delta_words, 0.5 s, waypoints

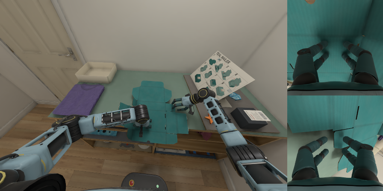R 237 566 424, -51 83 24, -86 -51 -4, 36, tips 19 -26 131, 19 26 131, -19 26 131, -19 -26 131. L -6 598 300, 2 97 24, -100 0 9, 36, tips 18 26 131, 19 -26 131, -19 -26 131, -19 26 131. Base. Camera 615, 0 73 69, 100 0 0

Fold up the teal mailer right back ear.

R left 60 up 22 away 7 tipnear 5 cw 2 tipright 9t500499501m500500500r500500500 L left 1 down 10 away 3 tipnear 5 close 1t500499500i500499501m500497501r500500500 B500500500
